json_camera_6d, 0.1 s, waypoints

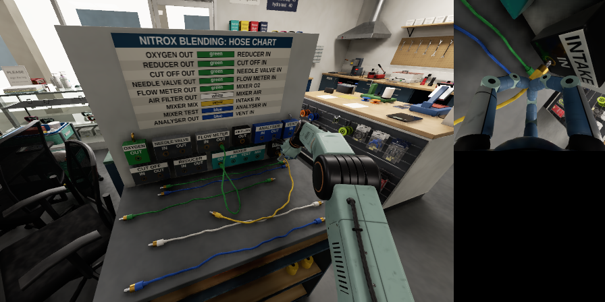R 301 36 890, -8 48 87, 77 -53 36, 1, tips 0 -7 134, 6 4 128, -6 9 135. Base. Head -17 32. Camera 562, 0 -85 -53
{"arm": {"position": [0.301, 0.036, 0.890], "rotation": [-0.634, -0.701, 0.326, 0.769, -0.528, 0.361], "gripper": 0.001, "thumb": [0.000, -0.007, 0.134], "index": [0.006, 0.004, 0.128], "middle": [-0.006, 0.009, 0.135]}, "base": [0.000, 0.000, 0.000], "head": [-0.303, 0.553]}

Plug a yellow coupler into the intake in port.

{"arm": {"position": [0.299, 0.033, 0.895], "rotation": [-0.630, -0.700, 0.337, 0.773, -0.521, 0.363], "gripper": 0.001, "thumb": [0.000, 0.008, 0.122], "index": [-0.004, -0.002, 0.121], "middle": [0.011, -0.007, 0.116]}, "base": [0.000, 0.000, 0.000], "head": [-0.290, 0.557]}
